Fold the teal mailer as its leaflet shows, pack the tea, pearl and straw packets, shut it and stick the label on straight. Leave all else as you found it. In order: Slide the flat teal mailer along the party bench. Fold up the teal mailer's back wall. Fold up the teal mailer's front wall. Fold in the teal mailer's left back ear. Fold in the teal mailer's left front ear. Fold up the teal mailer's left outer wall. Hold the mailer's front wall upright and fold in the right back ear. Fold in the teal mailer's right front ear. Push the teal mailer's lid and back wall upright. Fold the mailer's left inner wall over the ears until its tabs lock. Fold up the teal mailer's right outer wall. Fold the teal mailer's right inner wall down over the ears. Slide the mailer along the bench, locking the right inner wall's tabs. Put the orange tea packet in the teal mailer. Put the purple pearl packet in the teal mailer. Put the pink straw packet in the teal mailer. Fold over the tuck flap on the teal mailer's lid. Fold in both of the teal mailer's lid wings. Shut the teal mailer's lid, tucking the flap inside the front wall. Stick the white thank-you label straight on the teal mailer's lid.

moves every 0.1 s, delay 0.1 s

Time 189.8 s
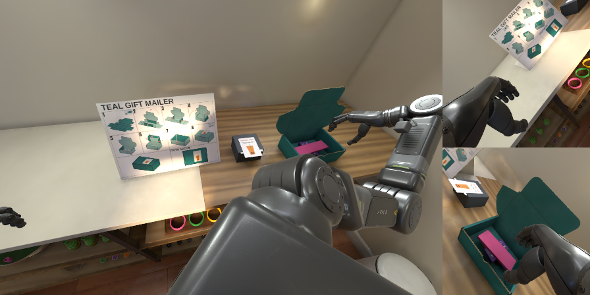C548 R625600364492599511440486579066t515506625i521588625m503587626r487587621l472590609e604588288 L382605271502599514485514402052t515487624i521420626m504420625r488420622l473417609e388557165 E444546

R476499505500498500500 B491490490
R475498505500498501500 B491490489
R473498505500498500500 B490489489
R471499505500497500500 B489488488
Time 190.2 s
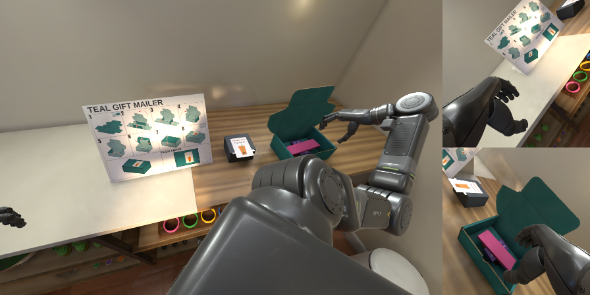C548 R616600366491599511438486577066t515506625i521588625m503587626r487587621l472590609e602592288 L382605271501599514485514402052t515487624i521420626m504420625r488420622l473417609e388557165 E444546

R471499505500497500500 B489488488
R470499505500497501500 B488488487
R470499505500498500500e493510506 B488488487
R468498504500498500500 B488487487
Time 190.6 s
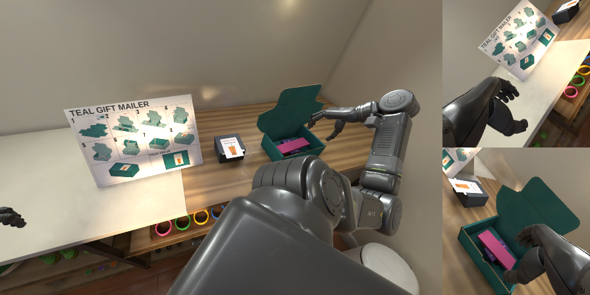C548 R604600368491599510435486575066t515506625i521588625m503587626r487587621l472590609e600595288 L382605271501599514485514402052t515487624i521420626m504420625r488420622l473417609e388557165 E444546

R468498504500497500500 B488487487
R468499504500497500500 B488487487
R468499504500497500500 B488487486
R468499503500497500500 B488487487
